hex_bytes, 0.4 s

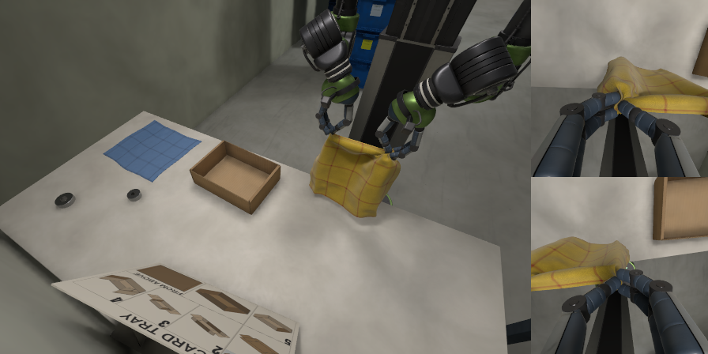R 176 428 549, -2 100 -3, -84 0 54, 0, tips 0 -7 146, 12 5 147, -12 4 147. L 313 427 456, -2 100 -3, -84 0 54, 0, tips 0 6 143, 12 -8 145, -12 -8 145. Base. Camera 693, -1 76 66, 100 2 0

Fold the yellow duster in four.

868803905800800800FFF80080080080080080080080080086580890C80C7FE800FFF800800800800800800800800800800800800
